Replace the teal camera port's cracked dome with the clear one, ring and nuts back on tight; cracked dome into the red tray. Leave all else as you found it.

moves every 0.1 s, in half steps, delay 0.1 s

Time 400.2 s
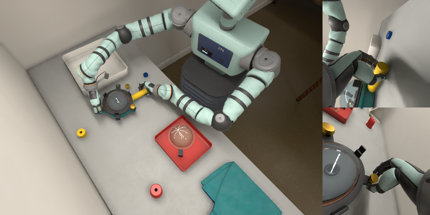C561 R425724373500600501523501403033t513517604i518562605m503562606e454683460 L477740407446584499556535425025t515480604i519442605m505442605e567695343

R504496499499478498500
hold
hold
Rt500502500i500498500m500496499
Rt500505500i500496500m500494499
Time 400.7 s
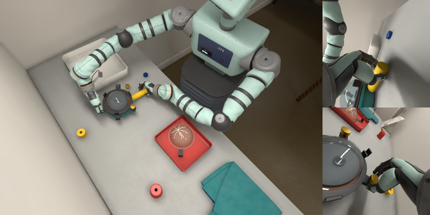C561 R425724373501600500541499409033t513517604i518562605m503562606e456683452 L477739407446584499556535425025t515480604i520442605m506442605e567695343

R503496501i500495500
Rt500504500i500496500m500495500
Rt500504500i500496500m500496500
Ri500495500m500501500
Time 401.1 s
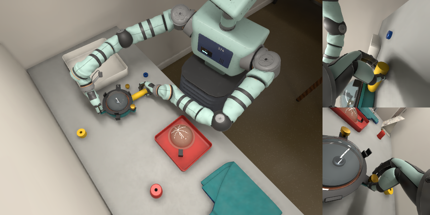C561 R425724373501600500540500409023t513522604i518557605m503556605e456683452 L477739407446584499556535425025t515480604i520442605m506442605e567695343

Rt499500500i500499500m501500500
Rt500506499i500496499m500498499
Rt501511497i500493498m500495499
hold
Rt501511497i499492498m500495499
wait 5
R503496501500508500500
